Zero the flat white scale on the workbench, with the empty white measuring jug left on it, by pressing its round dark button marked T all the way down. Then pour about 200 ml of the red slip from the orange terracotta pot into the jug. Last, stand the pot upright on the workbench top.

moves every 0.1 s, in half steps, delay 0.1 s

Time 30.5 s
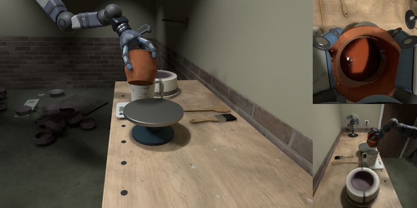C524 R487547451553575460438502421134t500435649i561501647m499585645r419501647e396511502

R485482500522526498500
R488482504523528496500
R485486505521530496500
R485488505519530495500
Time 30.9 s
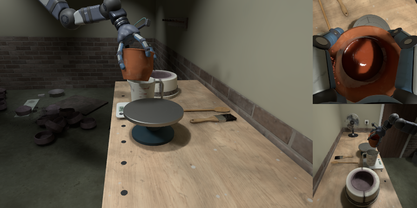C524 R483543452547581465424518438134t500435649i561501647m500585644r419501647e400508501

R484492507520530493500
R488494508518530492500
R490498509516528493500t500520501i456504493m492456505
R490498509514526493500
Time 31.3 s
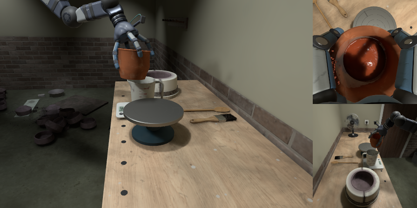C524 R480542453545583467414530458134t500435649i561501647m500585644r419501647e402506502

R491498505510518496500
R497498503507510499500
R502496501503506499500
hold
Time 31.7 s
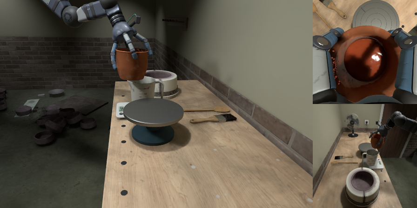C524 R477543455544584468410538477135t500435650i561502647m500586644r419502647e402506503

hold
hold
R503496499502500501500 B501502500
B504507500
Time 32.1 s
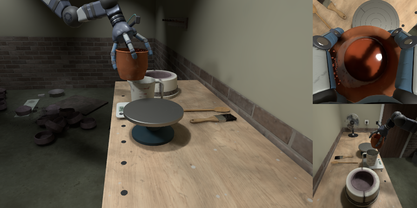C524 R477543455544584467410538478135t500435650i561502647m500586644r419502647e402506503

B509515500
B514523500
B519530500
B522536500
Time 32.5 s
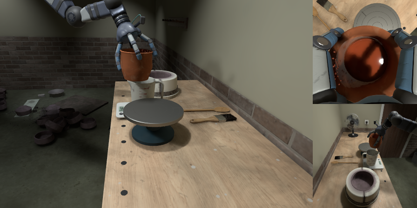C524 R482543453543584468410538478135t500435650i561502647m500586644r419502647e409506500

B526542500
B529547500
Rt500519500i457504493r543513502 B531552500
B533555499
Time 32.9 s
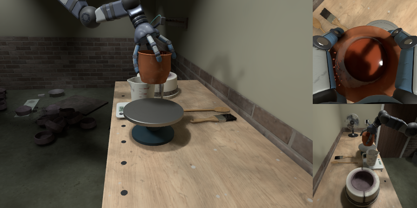C524 R500543445544584468410538478135t500435650i561502647m500586644r419502647e428506492

B535557499
B536558500
B535558500
B535557500
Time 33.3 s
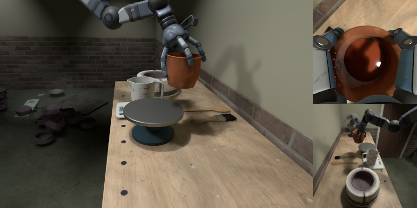C524 R531543432544584468410538478135t500435650i561502647m500586644r419502647e455506480

B534555500
R501496498 B532553500
B529549500
B527544500
